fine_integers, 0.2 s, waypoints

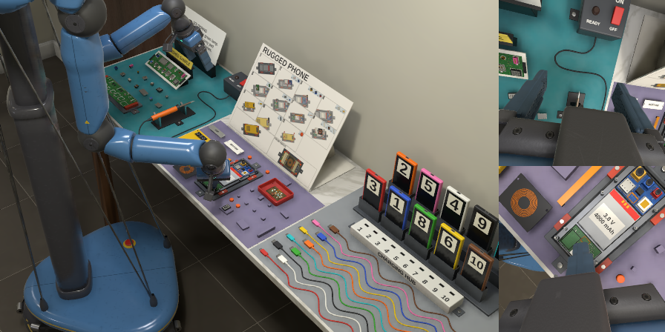R 376 -199 836, 5 50 -87, 99 -11 0, 0. L 402 269 967, 34 6 -94, 45 -89 11, 94. Base. Camera 189 -1775 2235, 14 75 -65, 98 -18 0
37588,-19857,83604,-20460,-18240,-5424,0,40203,26899,96741,29787,7374,5367,9400,0,0,0

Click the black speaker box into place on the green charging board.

37609,-19932,83608,-20460,-18247,-5433,0,40154,26914,96740,29784,7374,5369,9400,-9,5,1
